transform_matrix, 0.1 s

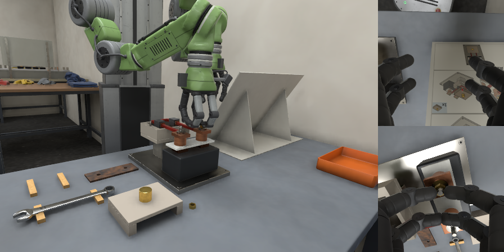R 457 20 123, 0 0 -100, 100 -6 0, 7, tips 18 -12 130, 18 11 131, -18 6 128, -18 -6 128. L 259 179 170, 0 0 -100, -20 98 0, 71, tips 18 44 147, 18 -43 146, -18 -44 147, -18 44 146. Base. Camera 948 -262 271, -86 45 -25, 46 89 5
right matrix: 0.056 0.998 0.003 0.457 0.998 -0.056 0.003 0.020 0.003 0.003 -1.000 0.123; gripper: 0.007; thumb: 0.018 -0.012 0.130; index: 0.018 0.011 0.131; middle: -0.018 0.006 0.128; ring: -0.018 -0.006 0.128
left matrix: -0.979 -0.202 -0.002 0.259 -0.202 0.979 -0.003 0.179 0.003 -0.002 -1.000 0.170; gripper: 0.071; thumb: 0.018 0.044 0.147; index: 0.018 -0.043 0.146; middle: -0.018 -0.044 0.147; ring: -0.018 0.044 0.146
base: 0.000 0.000 0.000

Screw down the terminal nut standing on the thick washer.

right matrix: 0.062 0.998 0.001 0.456 0.998 -0.062 0.003 0.021 0.003 0.001 -1.000 0.121; gripper: 0.004; index: 0.018 0.010 0.130
left matrix: -0.979 -0.202 -0.002 0.259 -0.202 0.979 -0.003 0.179 0.003 -0.002 -1.000 0.169; gripper: 0.072; index: 0.018 -0.044 0.146; middle: -0.018 -0.044 0.146
